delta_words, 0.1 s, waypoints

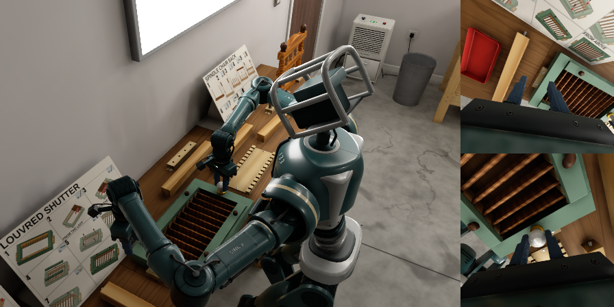R -8 996 1050, 0 100 1, -71 0 71, 32. L -252 889 693, -1 100 0, 22 0 98, 43. Base. Camera 1075, 2 63 78, 100 -3 0

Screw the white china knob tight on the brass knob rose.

R right 0 cw 6 close 31 L away 1 B500500500
